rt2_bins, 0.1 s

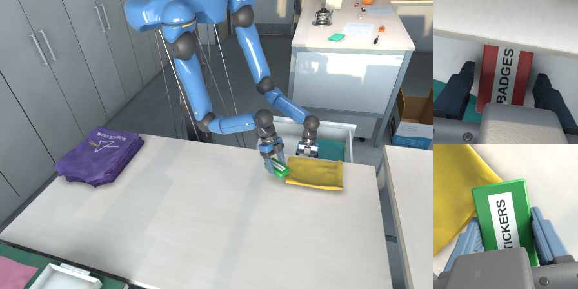R 539 -215 863, 36 -8 -93, -22 -98 0, 57. L 578 15 701, 13 -35 -93, -94 -35 0, 72. Base. Camera 940 -1015 1713, -52 58 -63, 78 62 -8

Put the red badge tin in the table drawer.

0 128 129 128 128 128 125 117 127 130 134 128 128 128 59 128 128 128
